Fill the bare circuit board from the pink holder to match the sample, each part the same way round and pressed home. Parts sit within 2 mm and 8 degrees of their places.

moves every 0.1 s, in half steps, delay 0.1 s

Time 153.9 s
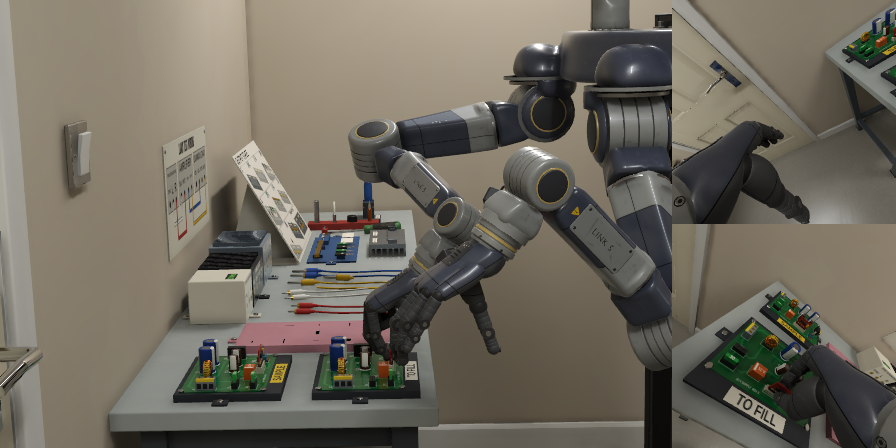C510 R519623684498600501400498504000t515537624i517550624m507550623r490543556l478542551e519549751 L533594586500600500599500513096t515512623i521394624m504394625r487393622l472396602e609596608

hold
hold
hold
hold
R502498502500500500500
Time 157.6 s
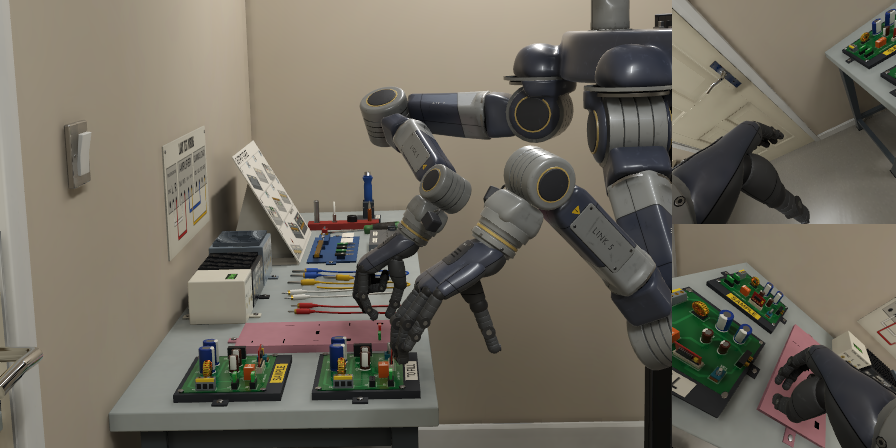C510 R517616721500600500400500505011t515533624i524560625m507559625r490540566l479539560e526537790 L533594586500600500599500513096t515512623i521394624m504394625r487393622l472396602e609596608

R500520526
R500520510
R500514502
hold
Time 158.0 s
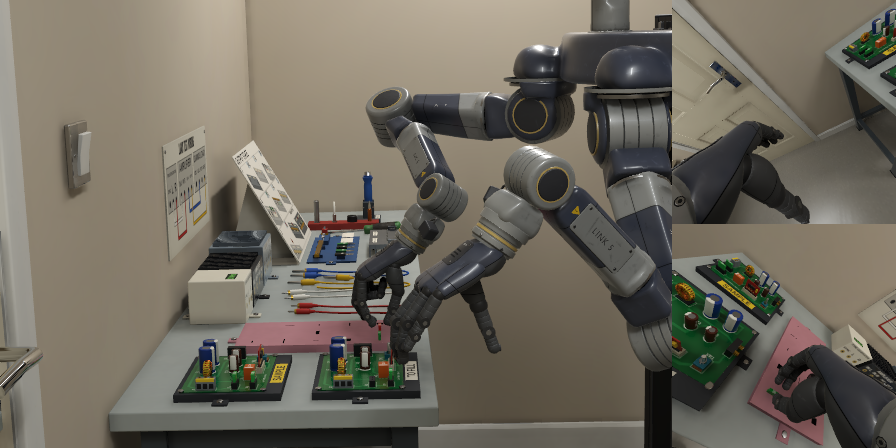C510 R517620726500600500400500505011t515533624i524560625m507559625r490540566l479539560e529538795 L533594586500600500599500513096t515512623i521394624m504394625r487393622l472396602e609596608

hold
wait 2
R502504500498500500500t500498500i500502500m500502500
R502510500
R502514502
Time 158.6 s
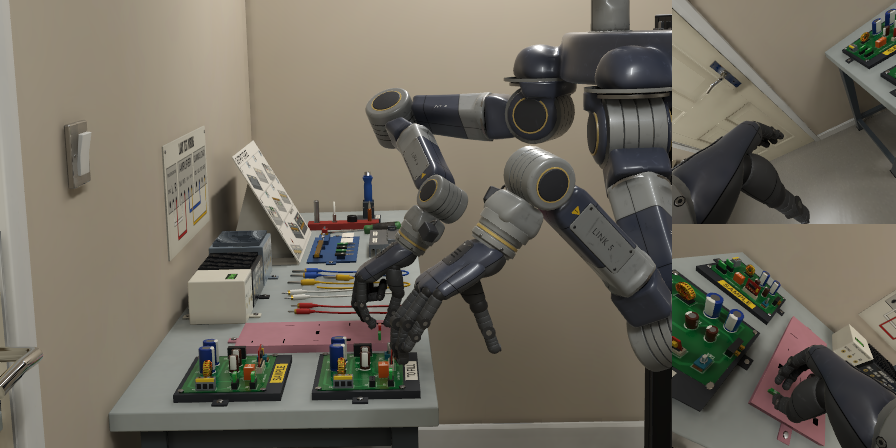C510 R517621726500600500400500505012t515533624i524560625m507560625r490540566l479539560e529538795 L533594586500600500599500513096t515512623i521394624m504394625r487393622l472396602e609596608

R502516502
R502514500
R502510500
Re498498496
